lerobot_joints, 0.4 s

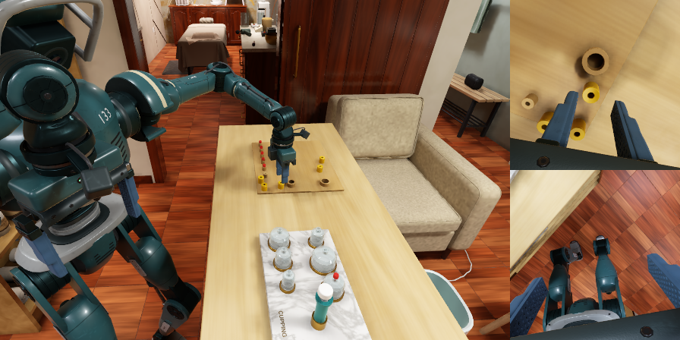R joints 124 42 -88 114 -57 101 -104, 341 -142 331, 0 0 -100, 0 -100 0, 110. L joints 63 89 -74 109 83 -79 66, 366 458 63, 3 3 -100, 71 -71 0, 37. Torso joints 418. Base. Camera 667 -290 637, -39 72 -57, 88 48 0
{"right_j1.pos": 123.8, "right_j2.pos": 41.9, "right_j3.pos": -88.4, "right_j4.pos": 113.8, "right_j5.pos": -56.7, "right_j6.pos": 101.1, "right_j7.pos": -104.3, "right_grip.pos": 100, "left_j1.pos": 62.5, "left_j2.pos": 88.5, "left_j3.pos": -73.5, "left_j4.pos": 109.1, "left_j5.pos": 83.5, "left_j6.pos": -78.8, "left_j7.pos": 66.1, "left_grip.pos": 34, "t1.pos": 418.0, "forward.pos": 0.0, "left.pos": 0.0, "turn_left.pos": 0.0}

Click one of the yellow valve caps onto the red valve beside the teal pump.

{"right_j1.pos": 123.9, "right_j2.pos": 41.9, "right_j3.pos": -88.4, "right_j4.pos": 113.8, "right_j5.pos": -56.7, "right_j6.pos": 101.1, "right_j7.pos": -104.3, "right_grip.pos": 100, "left_j1.pos": 61.7, "left_j2.pos": 89.1, "left_j3.pos": -74.1, "left_j4.pos": 108.9, "left_j5.pos": 83.2, "left_j6.pos": -77.5, "left_j7.pos": 65.8, "left_grip.pos": 34, "t1.pos": 418.0, "forward.pos": -0.1, "left.pos": 0.1, "turn_left.pos": 0.0}
